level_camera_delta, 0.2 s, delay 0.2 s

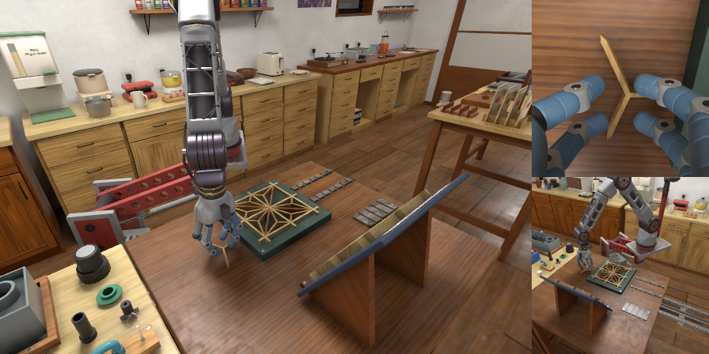R -127 496 532, 0 100 0, 74 0 68, 23, tips 19 -19 146, 18 19 147, -18 19 146, -18 -19 146. Base. Camera 1335, -1 50 86, 100 2 0

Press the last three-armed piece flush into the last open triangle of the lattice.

R500518501500500500486t500507500i500492500m500493500r500507500 B500500500
